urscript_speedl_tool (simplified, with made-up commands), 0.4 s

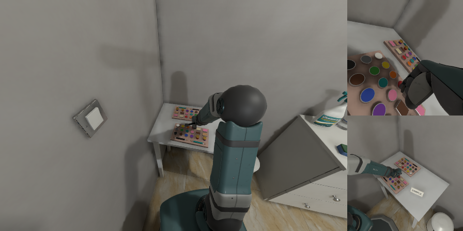R 147 646 562, 0 100 0, 2 0 100, 0, tips 21 44 80, 17 47 124, 7 43 75. Base. Camera 686, 0 68 73, 100 0 0

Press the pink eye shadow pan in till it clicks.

speedl(in_tool([0.011, -0.050, 0.046, 0.00, 0.01, -0.04]), a=5)
rq_move(255)
set_thumb([0.000, 0.000, 0.000])
set_index([0.002, -0.010, -0.003])
set_middle([0.000, 0.000, 0.000])
set_base([0.000, 0.000, 0.000])
